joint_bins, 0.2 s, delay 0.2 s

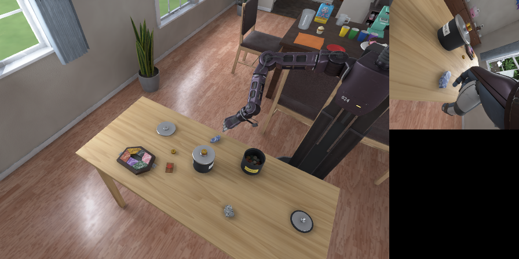R joints 74 61 -116 93 24 -53 75, 492 -389 74, -7 -36 -93, 98 -18 0, 28, tips 13 12 104, 13 67 105, 5 37 62, -9 34 56, -18 33 50. Torso joints 778. Base. Camera 1180 139 1049, -42 -50 -76, -79 62 2

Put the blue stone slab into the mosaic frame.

123 126 140 117 144 125 150 88 128 128 128 128 128 128 128 128 128 128 128 128 128 128 128 128 128 128 128
